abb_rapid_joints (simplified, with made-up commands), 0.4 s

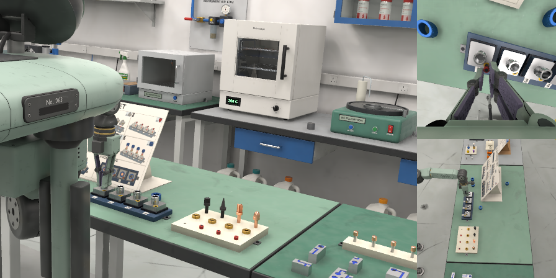R joints -57 105 93 75 75 91 -18, 797 197 69, 0 0 -100, 1 -100 0, 11. Torso joints 606. Base. Camera -605 -614 584, 92 31 -22, 34 -94 7
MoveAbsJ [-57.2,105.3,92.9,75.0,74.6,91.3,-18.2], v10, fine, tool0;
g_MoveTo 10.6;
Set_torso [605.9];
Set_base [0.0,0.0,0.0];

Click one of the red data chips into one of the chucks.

MoveAbsJ [-57.0,105.0,93.1,74.9,74.8,91.0,-18.3], v10, fine, tool0;
g_MoveTo 0.0;
